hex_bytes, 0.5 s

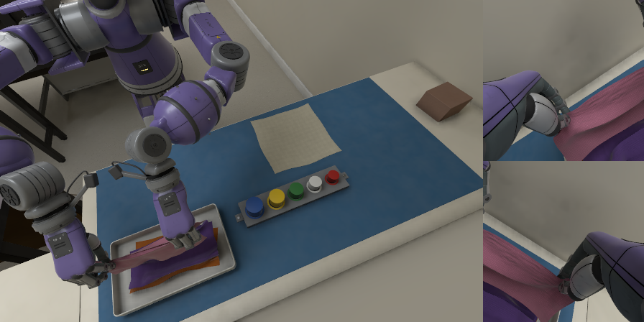R -340 516 76, 5 100 -5, 34 -6 -94, 0, tips 10 43 122, 19 53 126, 4 59 124, -13 50 121. L -177 516 137, 3 100 -6, -35 7 93, 0, tips 17 -50 121, 21 -63 125, 4 -59 124, -12 -58 122. Base. Camera 674, -7 84 53, 100 9 0

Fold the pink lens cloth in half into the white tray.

8029207EE7D38087FEFFF8008008008008008008008008008008008008036DD7FC8267FF805FFF800800800800800800800800800800800800800800800
